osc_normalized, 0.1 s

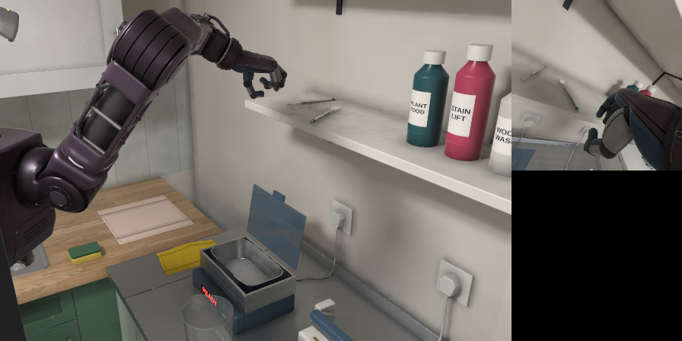R 367 -462 616, 24 -27 -93, 31 -89 34, 12, tips 14 22 91, 14 56 92, 5 36 62, -8 34 56, -18 33 50. Camera -605 -654 839, 90 21 -37, 22 -97 0

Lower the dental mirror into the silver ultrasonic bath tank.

[0.039, -0.045, -0.022, -0.008, -0.040, -0.122, 0.72, 0.000, 0.000, 0.000, 0.000, 0.000, 0.000, 0.000, 0.000, 0.000, 0.000, 0.000, 0.000, 0.000, 0.000, 0.000]
